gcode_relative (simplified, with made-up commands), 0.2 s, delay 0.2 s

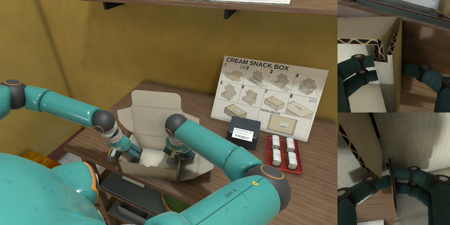R 526 -97 31, 33 11 -94, -7 99 10, 0, tips 0 -10 130, 12 4 130, -12 5 130. L 451 85 14, 24 -10 -96, -12 98 -13, 24, tips 0 19 129, 12 -23 130, -12 -21 130. Base. Camera -14 -330 676, 72 36 -59, 42 -91 -4

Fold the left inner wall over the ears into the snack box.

T2 G91 G1 X0.0 Y0.0 Z0.0 A0.0 B0.0 C0.0 S27.6
T2 M100 (thumb) 0.0 -5.6 0.3
T2 M100 (middle) 0.0 3.8 0.2
